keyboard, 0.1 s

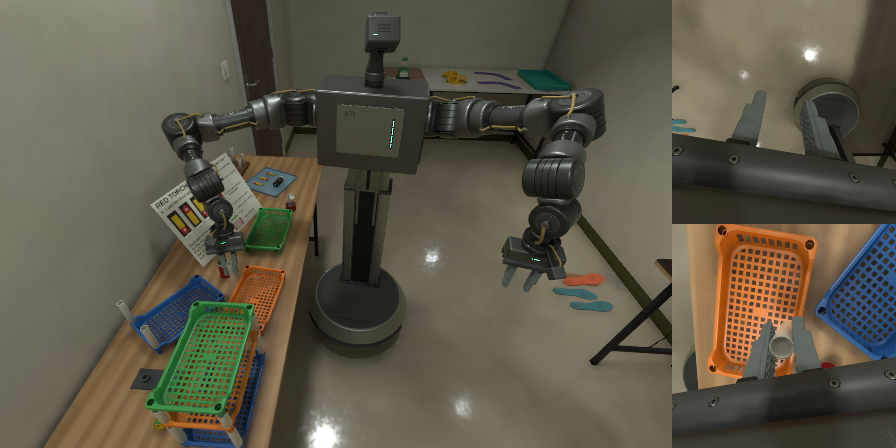R -330 791 699, 7 94 -34, -98 0 -21, 18. L 436 607 500, 1 100 0, -95 1 30, 36. Base. Camera 943, 1 65 76, 100 -1 0

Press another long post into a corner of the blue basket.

R> a13 r1 s4 x18
